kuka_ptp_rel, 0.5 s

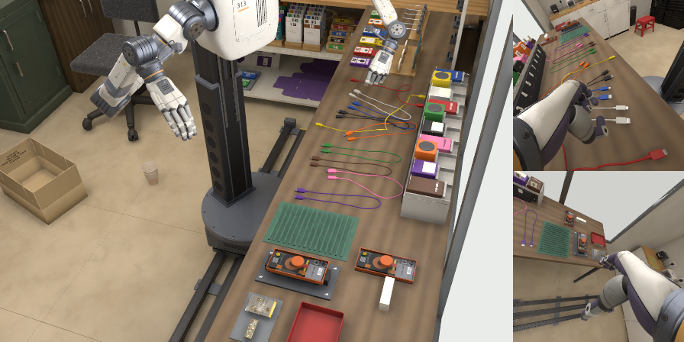R joints -14 59 57 126 75 -102 9, 360 -479 372, 0 0 -100, 100 0 0, 96, tips 15 -12 123, 21 106 124, 4 106 125, -13 107 122, -28 104 102. L joints 10 86 -51 94 -45 54 99, 308 415 66, -30 -16 -94, -46 89 0, 13, tips 17 -27 107, 17 -67 108, 7 -44 74, -10 -40 66, -21 -39 59. Torso joints 789. Base. Camera 1426 -1067 1237, -59 46 -66, 66 75 -6

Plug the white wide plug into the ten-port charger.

R: PTP_REL {A1 0.00, A2 -0.02, A3 0.05, A4 0.07, A5 0.02, A6 -0.05, A7 0.03}
L: PTP_REL {A1 4.83, A2 -9.08, A3 -0.52, A4 -5.60, A5 -13.91, A6 14.46, A7 -7.11}
L: GRIP(12.9)
